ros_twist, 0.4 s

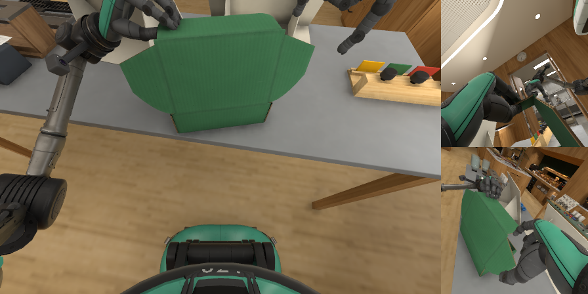R 484 -164 249, 0 33 -94, 67 70 25, 49, tips 15 0 124, 21 93 125, 6 35 72, -10 34 66, -20 35 59. L 514 89 233, -16 -96 -25, -9 26 -96, 0, tips 15 -39 124, 22 -51 126, 5 -52 124, -13 -52 122, -28 -50 109. Base. Head 0 47. Camera 189 0 395, 46 0 -89, 0 -100 0

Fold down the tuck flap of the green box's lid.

right_twist: {linear: {x: -0.002, y: 0.066, z: -0.049}, angular: {x: 0.00, y: 0.00, z: 0.00}}
right_gripper: {position: 0.049}
right_thumb: {thumb_x: 0.000, thumb_y: 0.000, thumb_z: 0.000}
right_index: {index_x: 0.000, index_y: 0.000, index_z: 0.000}
right_middle: {middle_x: 0.000, middle_y: 0.000, middle_z: 0.000}
right_ring: {ring_x: 0.000, ring_y: 0.000, ring_z: 0.000}
right_little: {little_x: 0.000, little_y: 0.000, little_z: 0.000}
left_twist: {linear: {x: -0.006, y: 0.001, z: -0.033}, angular: {x: -0.01, y: 0.82, z: 0.02}}
left_gripper: {position: 0.000}
left_thumb: {thumb_x: 0.000, thumb_y: 0.000, thumb_z: 0.000}
left_index: {index_x: 0.000, index_y: 0.002, index_z: -0.003}
left_middle: {middle_x: 0.000, middle_y: 0.000, middle_z: 0.000}
left_ring: {ring_x: 0.001, ring_y: 0.002, ring_z: -0.003}
left_little: {little_x: 0.000, little_y: 0.000, little_z: 0.000}
cmd_vel: {linear: {x: 0.000, y: 0.000}, angular: {z: 0.000}}
head: {pan: 0.00, tilt: 0.00}
